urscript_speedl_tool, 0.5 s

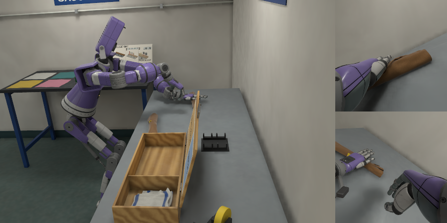R 14 655 1895, -14 99 7, 99 14 -1, 20, tips 15 29 124, 21 64 125, 4 64 125, -12 65 121. L 151 794 2066, 52 85 -14, -86 51 -7, 28, tips 52 -105 74, 27 -143 96, 5 -154 102, -18 -145 98. Base. Camera 1628, -2 37 93, 100 6 0

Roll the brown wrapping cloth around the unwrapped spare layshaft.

speedl(in_tool([0.000, 0.000, 0.000, 0.00, 0.00, 0.00]), a=5) # right
rq_move(201) # right
set_thumb([0.000, 0.000, 0.000]) # right
set_index([0.000, 0.000, 0.000]) # right
set_middle([0.000, 0.000, 0.000]) # right
set_ring([0.000, 0.000, 0.000]) # right
speedl(in_tool([0.007, -0.020, -0.035, 0.00, 0.00, 0.00]), a=5) # left
rq_move(179) # left
set_thumb([-0.005, 0.000, 0.001]) # left
set_index([0.000, 0.000, 0.000]) # left
set_middle([0.000, 0.000, 0.000]) # left
set_ring([0.000, 0.000, 0.000]) # left
set_base([0.000, 0.000, 0.000])
